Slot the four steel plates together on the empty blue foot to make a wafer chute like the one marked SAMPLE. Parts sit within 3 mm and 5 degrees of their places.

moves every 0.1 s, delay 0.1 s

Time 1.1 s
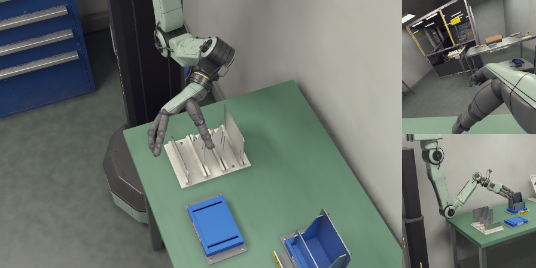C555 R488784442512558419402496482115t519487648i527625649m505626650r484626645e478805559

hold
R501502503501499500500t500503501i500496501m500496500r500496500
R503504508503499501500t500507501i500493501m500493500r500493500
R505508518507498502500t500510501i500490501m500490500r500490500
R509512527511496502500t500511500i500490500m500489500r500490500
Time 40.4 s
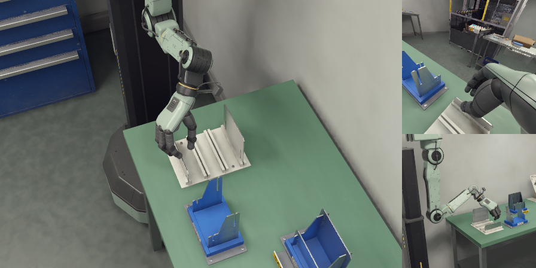C555 R487827470521593468418499443027t520533649i527579650m506579650r484579646e466806582

R495509510501514500500
R496508508501510501500
R498504504501505500500
R500501501501502500500
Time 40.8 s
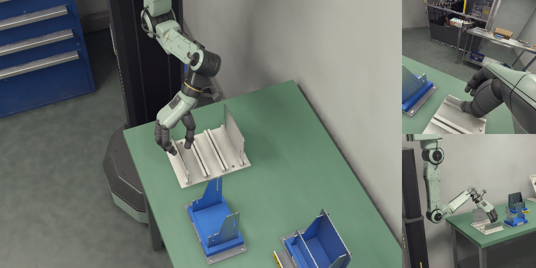C555 R484831474513593466407499463027t520533649i527579650m506579650r484579646e465806581

R500500500
hold
hold
R500507499
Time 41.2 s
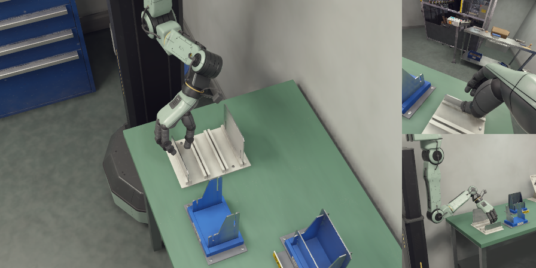C555 R484831474512593466407499464027t520533649i527579650m506579650r484579646e466806581

R500515498501499499500
R501522499
R501525500500500500500t500503500i500499500m500498500r500497500
R500521500t500506500i500495500m500494500r500494500
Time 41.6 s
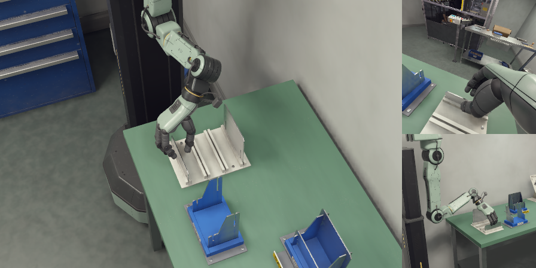C555 R484837474514594467407501463027t520533649i527579650m506579650r484579646e465806582

R500514500t500506500
Rt500505500i500495500m500494500r500494500
R500501500t500505500i500495500m500494500r500494500
Rt500505500i500495500m500494500r500494500
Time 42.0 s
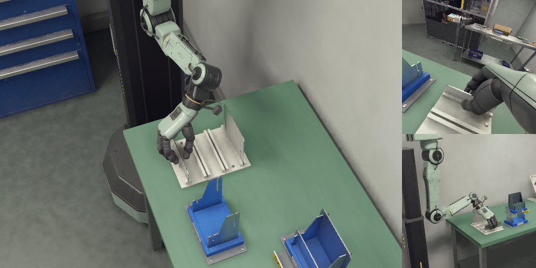C555 R484844474513593467407500464015t520539649i527574650m506573650r484573646e465806583

Rt499505500i500495500m500494500r500494500
Rt499505500i500495500m500494500r500494500
Rt500505500i500495500m500494500r500495500
Rt500501500i500494500m500499500r500498499
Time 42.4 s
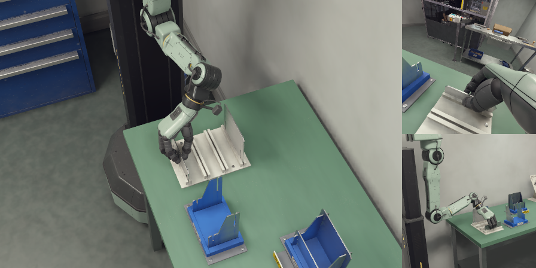C555 R484844474513593467407500464003t519545649i527568650m506566651r484566646e465806583

Rt500504498i500498499m500498498r500497499
Rt501510496i500497498m500497497
Rt502516494i499495497m500495497r501497499
Rt502516495i499493497m500495498r501496498
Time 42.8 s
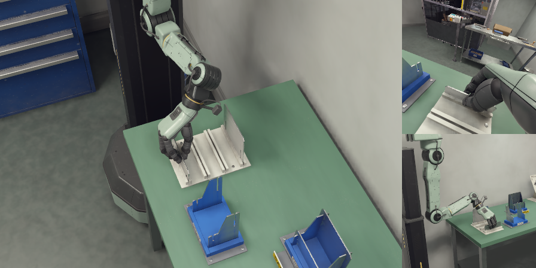C555 R484844474513593467407500464000t519546649i527565650m505565650r483564646e465806583

R500494501m500494498
R500487501
R501479500
R501473500
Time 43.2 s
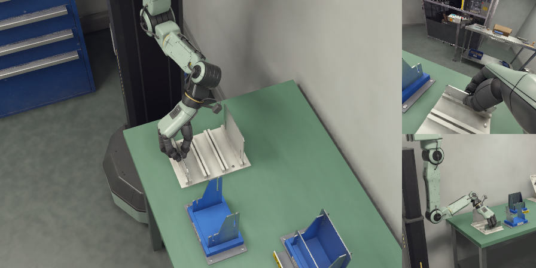C555 R484842474513594467407500463000t519547648i527565649m505565650r483564646e465806583

R500472499
R500475499t501514495i500491497r500499500
R500481500
R500488500
